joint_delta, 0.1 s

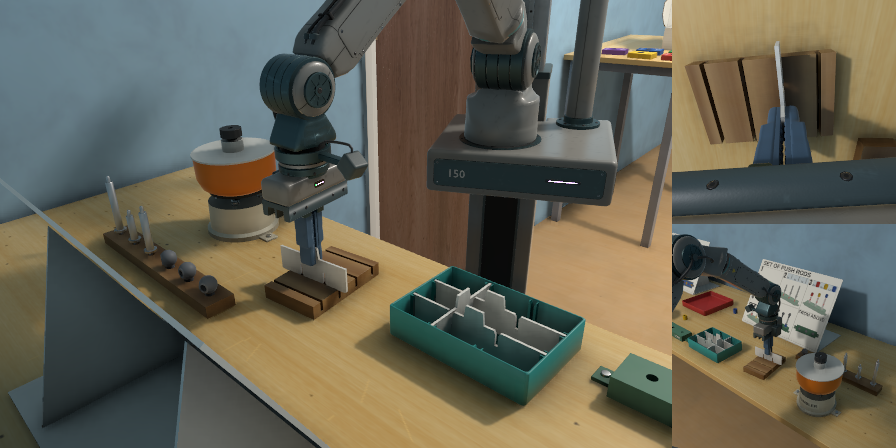R joints 8 46 -15 81 13 54 82, 636 -176 59, 0 0 -100, 95 -32 0, 2. Torso joints 471. Camera 1222 117 410, -83 -36 -43, -37 93 -5

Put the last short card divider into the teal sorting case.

R497468497486491544494498
